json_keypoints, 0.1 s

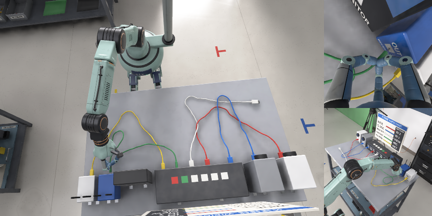R 715 -122 39, 52 -2 -85, 38 -89 26, 1, tips 0 -10 134, 5 2 130, -7 7 134. Base. Camera 846 165 948, -39 -3 -92, 8 99 -7
{"arm": {"points": [652.5, -118.8, 140.8, 711.5, -112.4, 35.9, 719.4, -130.9, 41.3], "thumb": [0.0, -9.8, 133.5], "index": [4.7, 2.5, 129.8], "middle": [-7.3, 7.1, 133.8]}, "base": [0.0, 0.0, 0.000]}

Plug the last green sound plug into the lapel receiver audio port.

{"arm": {"points": [655.3, -118.8, 141.5, 714.5, -112.8, 36.8, 722.1, -130.5, 41.9], "thumb": [0.0, -2.7, 128.4], "index": [0.6, 0.5, 126.9], "middle": [0.8, -0.7, 126.7]}, "base": [0.0, 0.2, 0.000]}
